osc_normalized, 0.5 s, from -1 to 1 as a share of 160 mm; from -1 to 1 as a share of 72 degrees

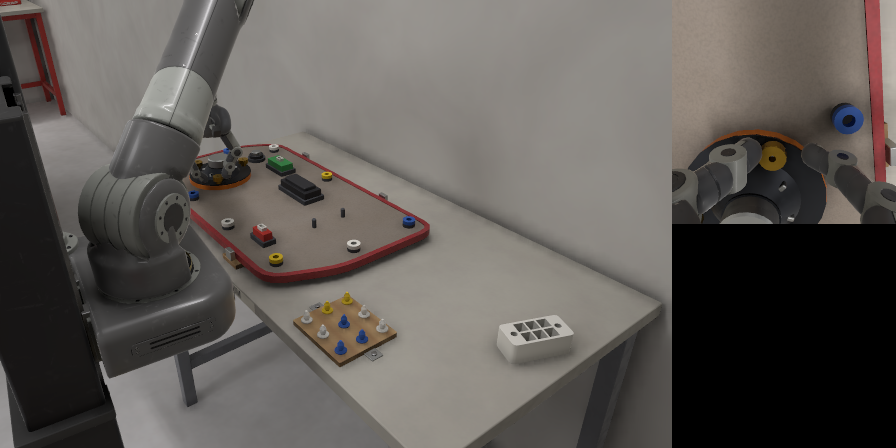R 343 546 936, 0 0 -100, -99 15 0, 33, tips 0 -31 177, 30 125 157, 0 26 178, -30 123 159. Base. Camera -54 -757 1516, 43 76 -48, 86 -51 -2

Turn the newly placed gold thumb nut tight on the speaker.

[-0.017, -0.052, 0.026, 0.000, 0.000, 0.000, 0.61, 0.000, 0.019, -0.009, 0.000, 0.000, 0.000, 0.000, 0.000, 0.000, 0.000, 0.000, 0.000, 0.000, 0.000, 0.000]
